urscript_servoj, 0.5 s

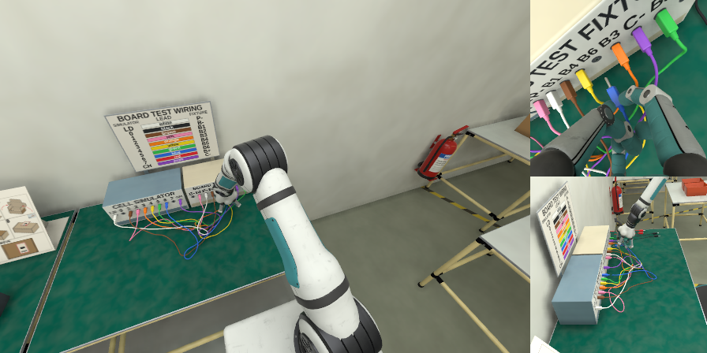R joints -13 48 95 -44 11 -129, 738 118 938, 50 -3 -87, -87 -5 -50, 39, tips 0 28 100, 11 -2 143, 16 22 109, -16 22 108, -12 -2 144. Torso joints 780. Base. Camera 22 161 1731, 69 -24 -68, -32 -95 0
servoj([-0.2208, 0.8347, 1.6530, -0.7638, 0.1995, -2.2459])
rq_move(192)
set_thumb([0.000, 0.028, 0.100])
set_index([0.011, -0.002, 0.143])
set_middle([0.016, 0.022, 0.109])
set_ring([-0.016, 0.022, 0.108])
set_little([-0.012, -0.002, 0.144])
set_torso([0.780])
set_base([0.000, 0.000, 0.0000])

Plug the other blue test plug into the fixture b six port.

servoj([-0.2115, 0.8608, 1.6117, -0.7601, 0.1919, -2.2700])
rq_move(191)
set_thumb([0.000, 0.029, 0.100])
set_index([-0.002, -0.001, 0.135])
set_little([0.001, 0.000, 0.137])
set_base([0.000, 0.000, 0.0002])
